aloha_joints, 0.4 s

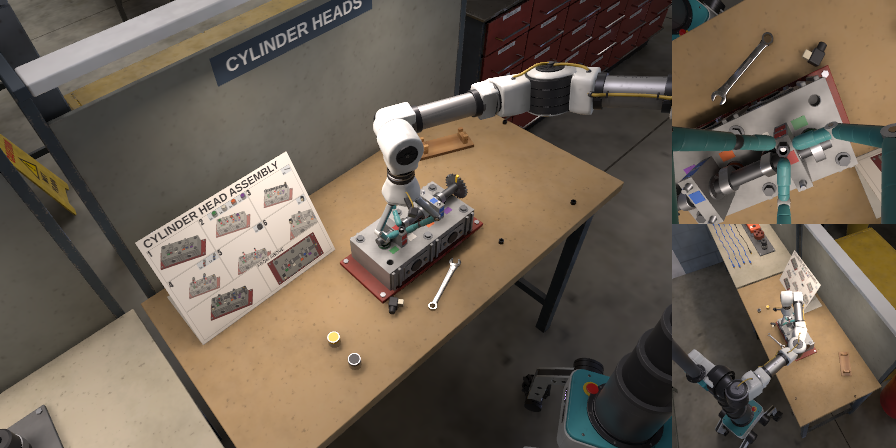R joints 78 13 -78 53 -105 90 -147, 657 -7 956, 0 0 -100, 99 11 0, 22, tips 0 -17 167, 15 9 167, -15 9 168. Torso joints 440. Base. Camera 398 783 1952, 32 -58 -75, -92 -38 -10
[1.367, 0.223, -1.360, 0.927, -1.839, 1.570, -2.567, 0.13, 0.000, -0.017, 0.167, 0.015, 0.009, 0.167, -0.015, 0.009, 0.168, 0.440, 0.000, 0.000, 0.000]

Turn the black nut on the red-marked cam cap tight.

[1.366, 0.225, -1.358, 0.929, -1.839, 1.571, -2.539, 0.06, 0.000, -0.011, 0.168, 0.010, 0.005, 0.167, -0.010, 0.005, 0.168, 0.440, 0.000, 0.000, 0.000]
